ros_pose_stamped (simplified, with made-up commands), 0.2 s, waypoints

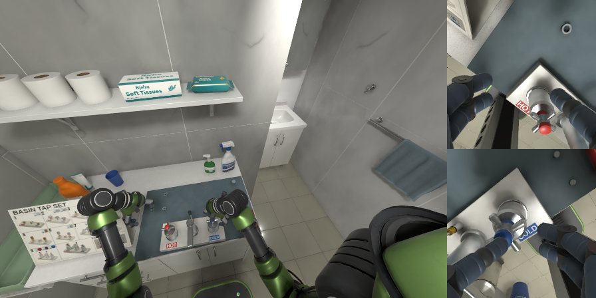R 393 -37 1076, 3 3 -100, -53 -85 -4, 30, tips 0 -22 143, 12 25 146, -12 25 146. L 458 286 1113, 0 1 -100, 57 -82 -1, 60, tips 0 39 146, 12 -38 147, -12 -37 147. Base. Camera 110 -14 1793, 71 -14 -69, -19 -98 0
right_pose: {position: {x: 0.3930, y: -0.0367, z: 1.0755}, orientation: {x: -0.960, y: 0.278, z: -0.008, w: 0.017}}
right_gripper: {position: 0.0300}
right_thumb: {thumb_x: 0.0000, thumb_y: -0.0222, thumb_z: 0.1428}
right_index: {index_x: 0.0115, index_y: 0.0245, index_z: 0.1461}
right_middle: {middle_x: -0.0115, middle_y: 0.0252, middle_z: 0.1464}
left_pose: {position: {x: 0.4576, y: 0.2858, z: 1.1133}, orientation: {x: -0.954, y: -0.300, z: 0.001, w: 0.003}}
left_gripper: {position: 0.0596}
left_thumb: {thumb_x: 0.0000, thumb_y: 0.0390, thumb_z: 0.1456}
left_index: {index_x: 0.0115, index_y: -0.0380, index_z: 0.1468}
left_middle: {middle_x: -0.0115, middle_y: -0.0375, middle_z: 0.1467}
base: {forward: 0.0000, left: 0.0000, turn_left: 0.000}

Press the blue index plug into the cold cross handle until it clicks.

right_pose: {position: {x: 0.3919, y: -0.0388, z: 1.0623}, orientation: {x: -0.961, y: 0.278, z: -0.001, w: 0.003}}
right_gripper: {position: 0.0353}
right_thumb: {thumb_x: 0.0000, thumb_y: -0.0282, thumb_z: 0.1468}
right_index: {index_x: 0.0115, index_y: 0.0247, index_z: 0.1461}
right_middle: {middle_x: -0.0115, middle_y: 0.0253, middle_z: 0.1463}
left_pose: {position: {x: 0.4587, y: 0.2855, z: 1.1134}, orientation: {x: -0.954, y: -0.300, z: 0.001, w: 0.003}}
left_gripper: {position: 0.0601}
left_thumb: {thumb_x: 0.0000, thumb_y: 0.0393, thumb_z: 0.1456}
left_index: {index_x: 0.0115, index_y: -0.0383, index_z: 0.1468}
left_middle: {middle_x: -0.0115, middle_y: -0.0376, middle_z: 0.1467}
base: {forward: -0.0001, left: -0.0001, turn_left: 0.000}
